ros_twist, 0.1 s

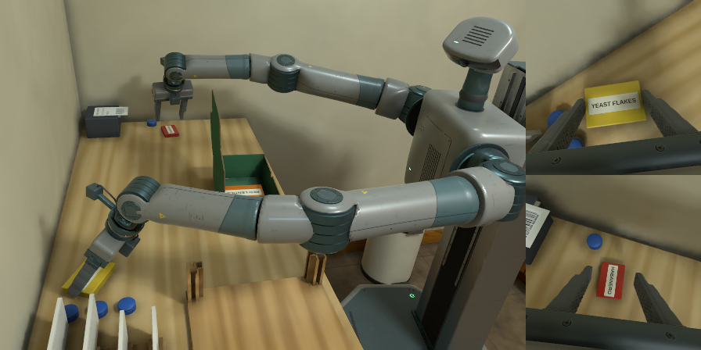R 868 -480 70, 17 -49 -85, -94 -33 0, 74. L 949 274 23, 51 -15 -85, -28 -96 0, 99. Base. Camera 662 1002 711, -8 -86 -51, -100 6 7

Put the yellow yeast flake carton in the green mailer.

right_twist: {linear: {x: 0.000, y: 0.000, z: 0.000}, angular: {x: 0.00, y: 0.00, z: 0.00}}
right_gripper: {position: 0.074}
left_twist: {linear: {x: 0.000, y: 0.000, z: 0.000}, angular: {x: 0.00, y: 0.00, z: 0.00}}
left_gripper: {position: 0.097}
cmd_vel: {linear: {x: 0.000, y: 0.000}, angular: {z: 0.00}}
